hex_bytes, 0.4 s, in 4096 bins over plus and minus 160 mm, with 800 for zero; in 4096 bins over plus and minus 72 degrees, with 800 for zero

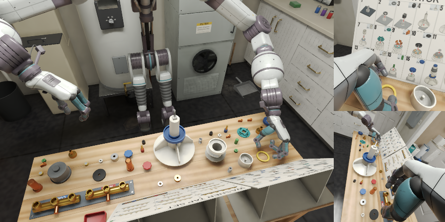R -335 501 488, 1 100 0, 95 -1 -32, 49, tips 21 23 153, 34 93 155, 9 93 155. L 443 786 499, -43 81 -39, -68 -1 73, 36, tips 23 -19 141, 23 -97 142, 9 -54 93. Camera 835, -1 72 70, 100 2 0

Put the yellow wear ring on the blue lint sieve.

8008008008008008009578008008008008008008008008007B580085A800800800B28800800800800800800800800800
